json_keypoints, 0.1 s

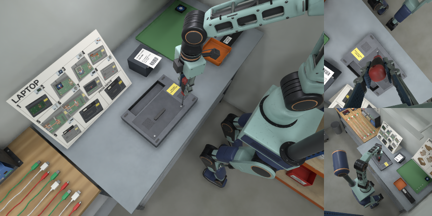R 370 177 209, 0 0 -100, -89 46 0, 31. Base. Camera 179 574 884, 27 -36 -89, -79 -61 0
{"arm": {"points": [370.5, 177.9, 328.9, 392.9, 165.6, 208.9, 347.3, 189.1, 208.9]}, "base": [0.0, 0.0, 0.000]}

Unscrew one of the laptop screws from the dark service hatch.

{"arm": {"points": [371.9, 177.7, 326.9, 380.6, 172.5, 206.9, 362.4, 181.9, 206.9]}, "base": [0.0, 0.2, 0.000]}
